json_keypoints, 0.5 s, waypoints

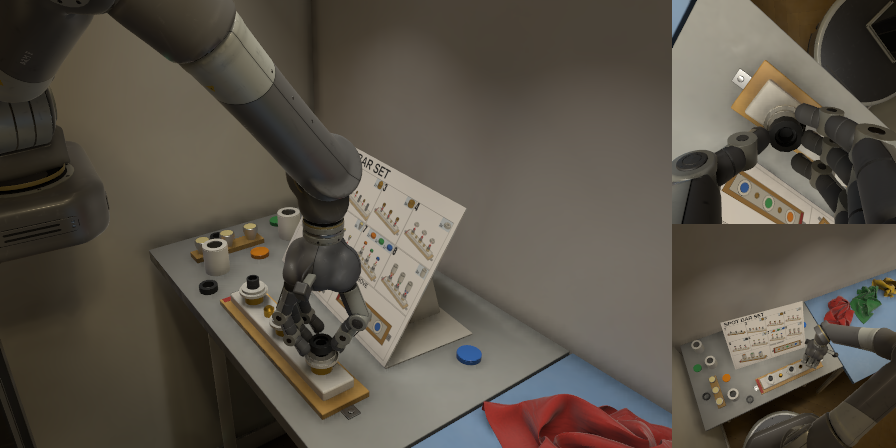R 417 -255 97, -3 2 -100, -65 76 3, 32, tips 0 -27 175, 30 20 177, 0 28 178, -30 20 177. Camera 76 -922 664, 43 78 -45, 87 -49 -2
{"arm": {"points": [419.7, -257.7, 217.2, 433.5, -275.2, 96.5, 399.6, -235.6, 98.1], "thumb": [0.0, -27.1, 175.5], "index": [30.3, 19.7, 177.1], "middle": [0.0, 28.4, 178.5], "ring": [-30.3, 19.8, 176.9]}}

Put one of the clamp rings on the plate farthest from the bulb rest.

{"arm": {"points": [417.3, -259.6, 216.6, 417.9, -274.5, 96.1, 413.0, -238.2, 97.2], "thumb": [0.0, -15.6, 172.5], "index": [30.3, 17.7, 176.1], "middle": [0.0, 15.4, 174.5], "ring": [-30.3, 17.3, 176.0]}}
